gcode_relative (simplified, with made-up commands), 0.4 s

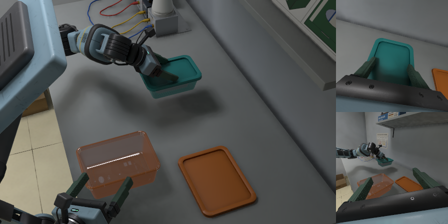R 425 -138 1065, 40 91 -7, 87 -36 32, 110. L 575 395 949, 74 27 -62, 34 -94 0, 85. Camera 558 -712 1842, 1 71 -70, 100 -1 0

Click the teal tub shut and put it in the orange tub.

T2 G91 G1 X-22.4 Y-74.7 Z18.4 A-0.1 B-0.1 C0.6 S91.0
